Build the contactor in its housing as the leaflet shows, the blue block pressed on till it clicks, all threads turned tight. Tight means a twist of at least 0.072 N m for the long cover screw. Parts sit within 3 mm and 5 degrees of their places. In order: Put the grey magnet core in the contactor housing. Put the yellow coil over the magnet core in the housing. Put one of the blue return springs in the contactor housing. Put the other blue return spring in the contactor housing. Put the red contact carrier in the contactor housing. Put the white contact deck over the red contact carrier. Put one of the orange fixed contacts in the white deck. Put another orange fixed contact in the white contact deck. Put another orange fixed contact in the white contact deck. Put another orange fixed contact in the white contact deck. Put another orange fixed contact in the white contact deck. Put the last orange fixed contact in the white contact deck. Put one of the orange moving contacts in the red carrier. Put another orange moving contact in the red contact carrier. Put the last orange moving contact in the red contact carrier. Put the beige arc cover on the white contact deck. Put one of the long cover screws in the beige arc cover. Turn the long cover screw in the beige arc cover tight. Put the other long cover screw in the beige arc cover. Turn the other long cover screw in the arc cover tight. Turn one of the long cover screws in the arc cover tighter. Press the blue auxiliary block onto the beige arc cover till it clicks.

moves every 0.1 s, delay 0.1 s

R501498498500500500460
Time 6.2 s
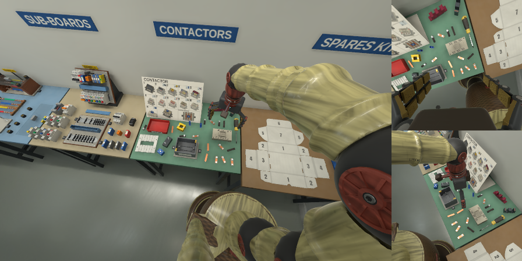C562 R539645344500600500590500456132e549525252

R502501502500500500460
R505506507500501500460
R511515517500502500500
R517523528500503500500
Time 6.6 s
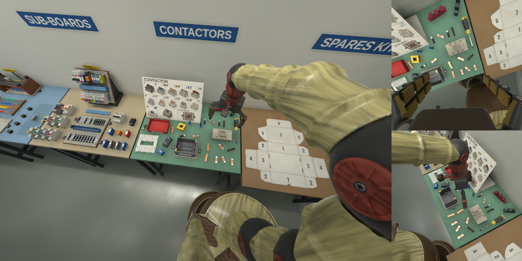C561 R540646346500600500590500456132e549526255

R521529536501503500500
R522531538501503500500
R523531538501503500500
R523531538501504500460
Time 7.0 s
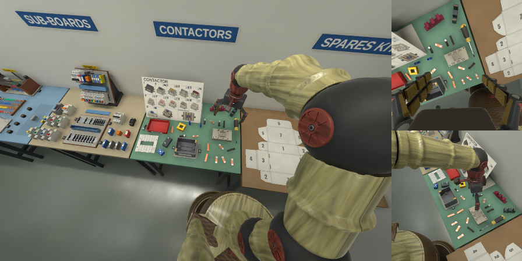C562 R547657359500600499588500452127e551532270

R523532538502504499460
R523532539502504499460
R523532539502503499460
R523531539501503500460
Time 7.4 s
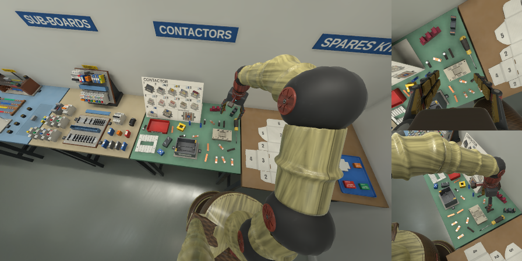C562 R556671374500600499585500447092e554542288

R523532539501504500460
R523531539502504500464
R523531539502504499500
R522531539502503499500
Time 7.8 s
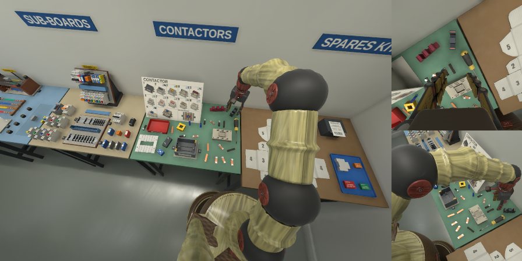C562 R566686392500600499582500443051e558556303

R522531539501503500500
R522531539501504500500
R520528534
R516526526502502499500
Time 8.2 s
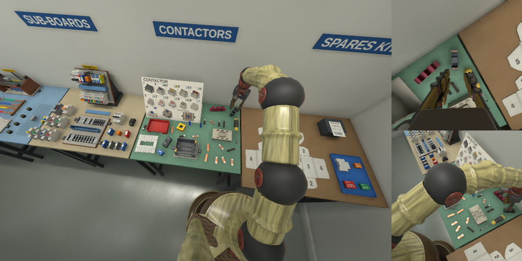C562 R574697406500600499579500439038e563573317

R510520516502502500500
R504513507
R501507501
hold
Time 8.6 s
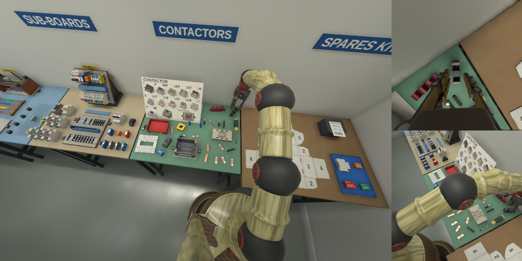C562 R578707414500600500578500437038e566584323

hold
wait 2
R500498498
R500497497
R500496497
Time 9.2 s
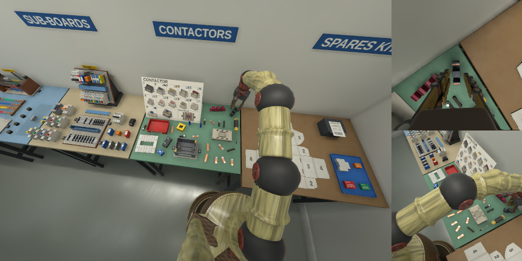C562 R578708414500600500578500437038e566585323

hold
hold
R501498499
hold
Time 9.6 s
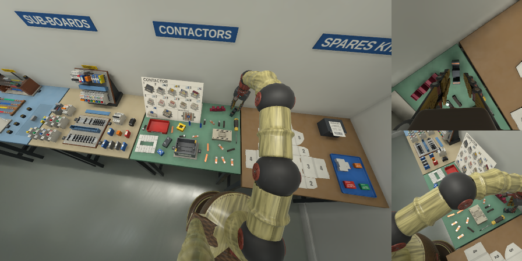C562 R578707414500600500578500437038e566584323

hold
hold
hold
R500498498
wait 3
R500503499
R499509499
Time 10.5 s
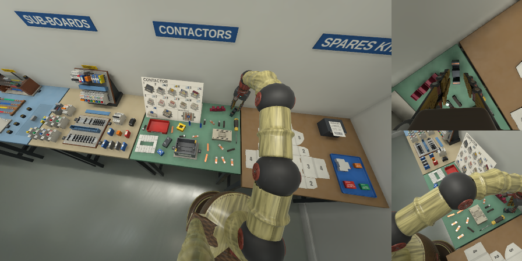C562 R578707414500600500578500437038e566584323

R499515499
R499516499500500499500
R500514499
R500509498500500500481
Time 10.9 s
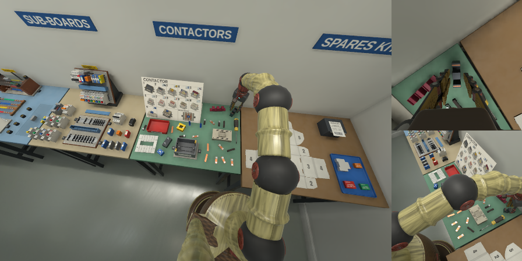C562 R578713414500600500578500437038e565588325

R501502499
hold
R500498499
hold
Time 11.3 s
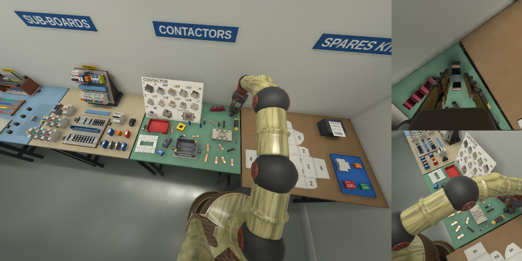C562 R578716414500600500578500437038e566589325

hold
hold
hold
hold
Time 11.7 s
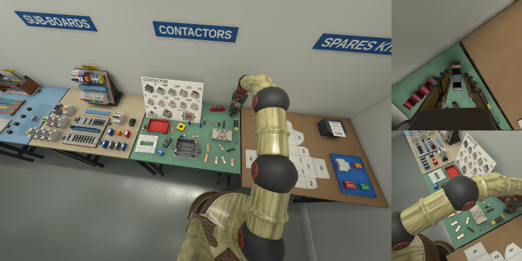C562 R578716414500600500578500437037e565590325

hold
hold
hold
R500497498
R499491497501498500500
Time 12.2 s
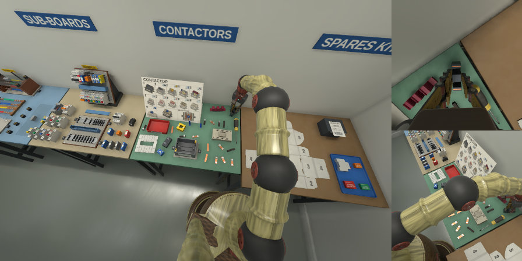C562 R578716414500600500578500437024e565590325

R495484493501496500500
R482479483500487500500
R467480471500479500500
R458482463500473500500
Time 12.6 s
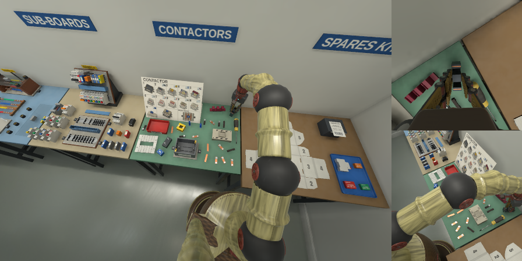C562 R576713412500600501580500440024e564584322

R456483461500471500500
R457485461499470500500
R457487461498470500500
R456486462499470501500
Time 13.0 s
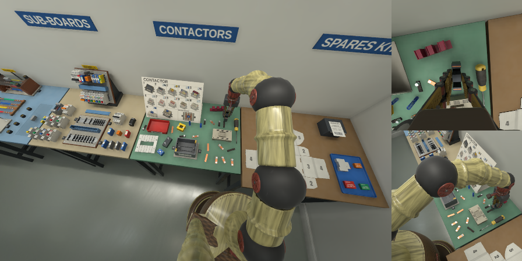C562 R558707397501600502598499479024e555570314

R456485462499470501500
R456485462499470500500
R456485461499470500500
R456486461499471500500
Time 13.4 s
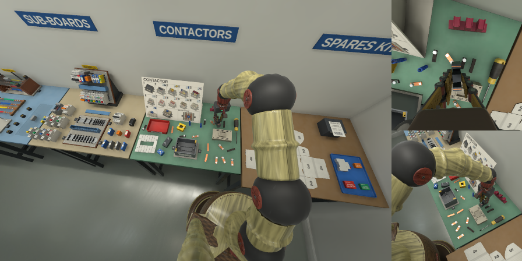C562 R540702382501600501598499520024e546560305

R457486462499471501500
R457486462499470501500
R456486462500470501500
R456487461500470500500
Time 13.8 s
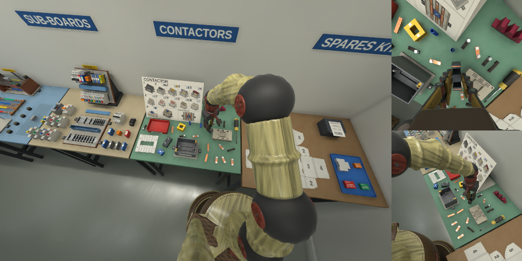C562 R522698367500600501582499558024e537552296

R455489461500470500500
R455492461499470500500
R456495462499470501500
R459499465499472501500
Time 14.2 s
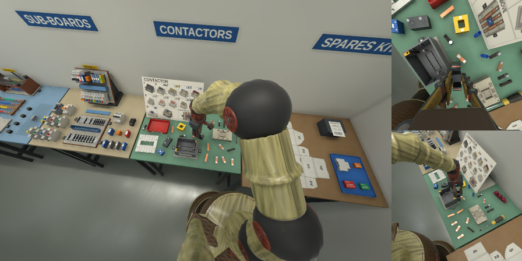C562 R504695352501600501551498586024e529547286

R463503468499475501500
R473512476499482500500
R483519485500488500500
R493526493
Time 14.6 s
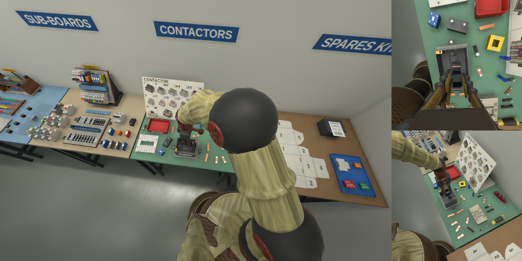C562 R491696341500600501521499598024e522547281

R498526497500498501500
R501521499
R501513499
hold
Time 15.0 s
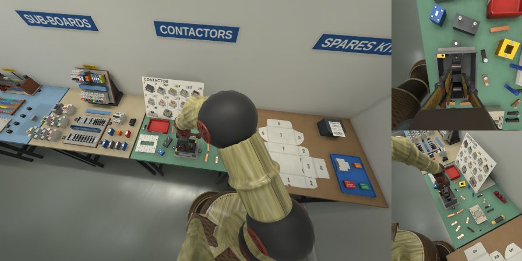C562 R488708338500600500514500599024e518552286

R500499498
hold
hold
hold
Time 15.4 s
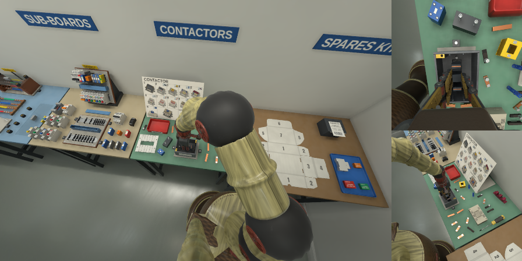C562 R488710338500600501514499599024e518554287

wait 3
R500499500
R500501501
R500503500
R500503499500501501500
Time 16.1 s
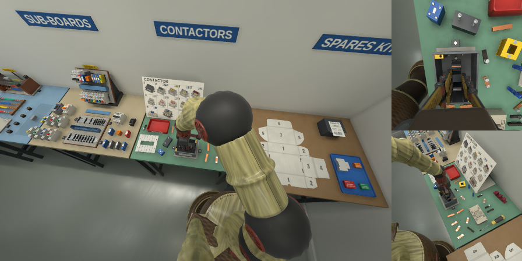C562 R488710339500600501514500599024e517554287

R500503499
R500502499500500500500
R500500499
hold
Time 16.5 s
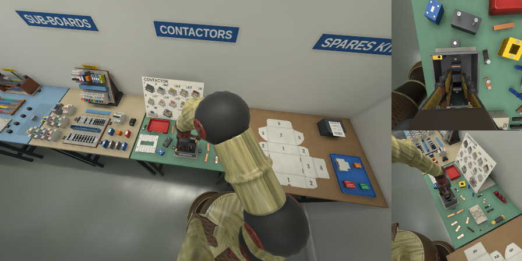C562 R487713339500600500515500599024e517556289

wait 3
R501500499500500500510
R501500498500500500508
hold
hold
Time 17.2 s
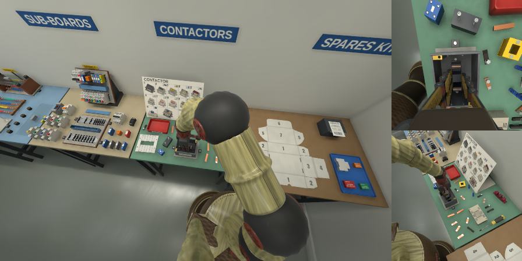C562 R487713339500600500515500599025e517556289

hold
hold
R500493499
R500485499
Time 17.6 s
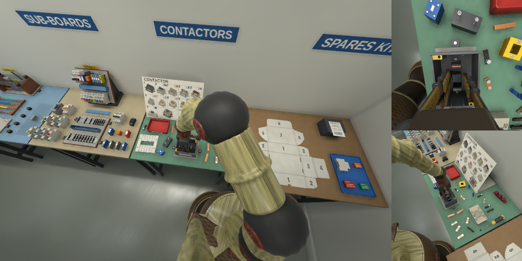C562 R488713339500600500515500599032e517556289

R500475501500499500500
R500468502500497500500
R497470512500489500532
R493480526500478500500
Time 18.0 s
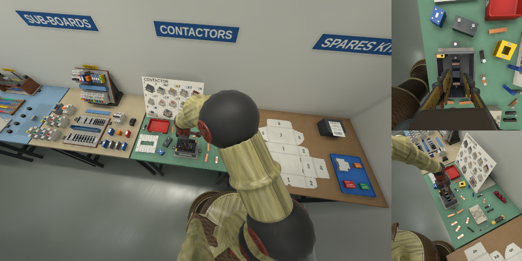C562 R487703340500600500512500599032e519551285

R490492538500468500500
R489499544500462500500
R488501545500460500500
R489503544500460500500
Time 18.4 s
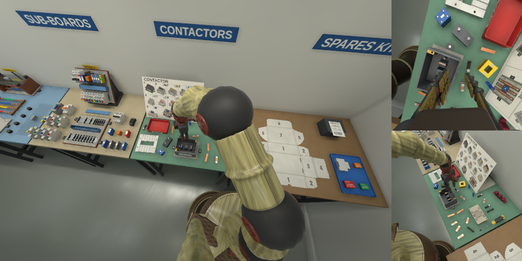C562 R483701355500600500467500594048e518554290

R489506544501461501500
R489510544501461501500
R490513539501465501500
R492515532501471501500
